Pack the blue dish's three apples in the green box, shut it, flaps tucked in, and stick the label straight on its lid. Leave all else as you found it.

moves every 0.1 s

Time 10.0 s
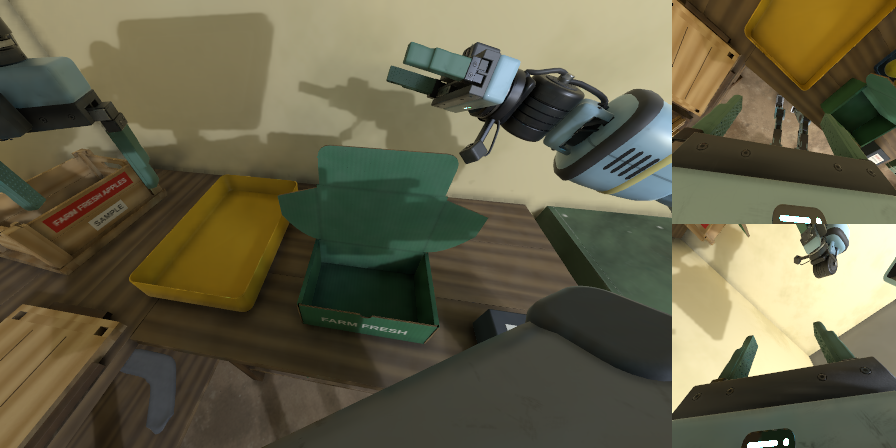C546 R519517343404475512501452412079e630549289 L424544303500600500593500536110e384523248 E480546

R522516553469523508500
R524523550470522506500
R525530546470521504500
R526534541470521504500
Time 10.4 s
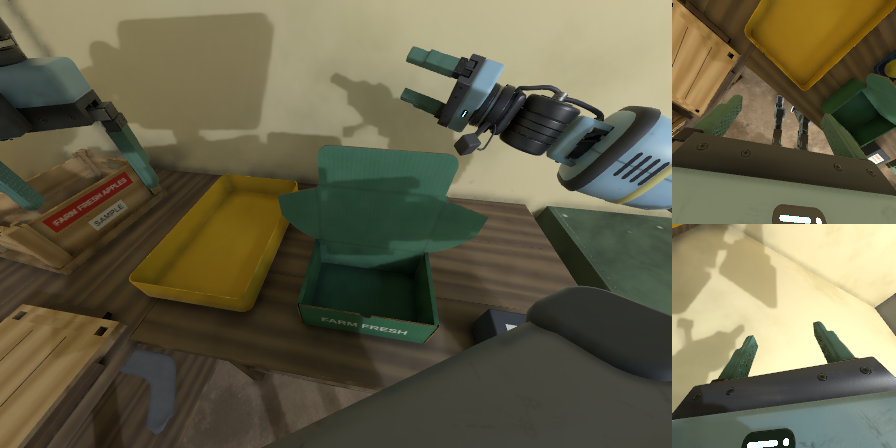C546 R528527365416483552483417446079e632548286 L424544303500600500593500536110e384523248 E480546

R527540536469520503500e503489497
R528546531468519502500
R529553525465520501500
R529554518465519501500
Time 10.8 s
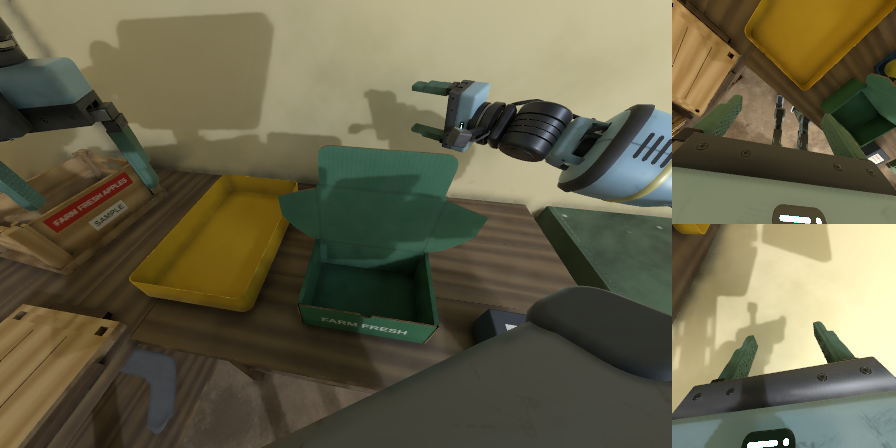C546 R540546379436512575477403496079e633545285 L424544303500600500593500536110e384523248 E480546

R528553510465518501500
R528553503464518500500
R527550496464518500500
R524545490465517500500
